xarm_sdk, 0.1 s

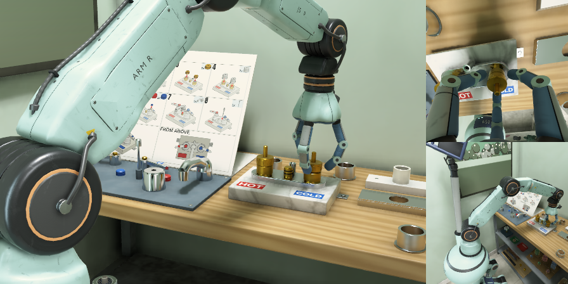R 564 -109 66, -1 0 -100, -51 -86 1, 44, tips 0 -30 146, 26 15 147, -26 15 147. Base. Camera -411 -476 387, 82 51 -26, 53 -85 1
arm.set_servo_cartesian([564.3, -109.0, 66.2, 179.7, 0.2, -30.9])
arm.set_gripper_position(262)
arm.move_thumb(0.0, -29.7, 146.1)
arm.move_index(26.0, 14.8, 146.5)
arm.move_middle(-26.0, 15.1, 146.8)
base.move(0.0, 0.0, 0.0)

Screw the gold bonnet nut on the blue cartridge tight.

arm.set_servo_cartesian([564.3, -109.2, 66.1, 180.1, 0.3, -1.3])
arm.set_gripper_position(261)
arm.move_thumb(0.0, -29.8, 146.1)
arm.move_index(26.4, 15.1, 146.6)
arm.move_middle(-25.9, 14.8, 146.9)
base.move(-0.1, 0.0, 0.0)
